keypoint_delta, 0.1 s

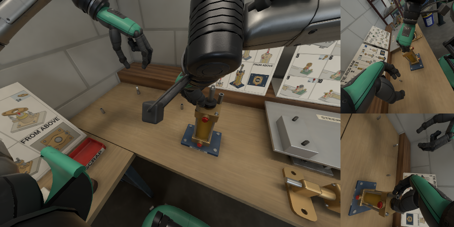R 67 211 253, 46 86 20, -51 8 86, 7, tips 16 36 124, 24 58 125, 6 58 125, -10 40 61, -21 40 55. L -118 134 362, 1 100 0, -100 1 6, 40, tips 15 -20 125, 23 -74 125, 6 -75 126, -10 -41 66, -22 -39 60. Base. Head 24 36. Camera 1257, -5 71 71, 100 7 0

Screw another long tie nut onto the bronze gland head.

R494499533495501441523500435t502525489i498489496m500488494r500501498l500500499 L500501500495499501504499501t500500500i500500501r500500500l500499500 B500500500
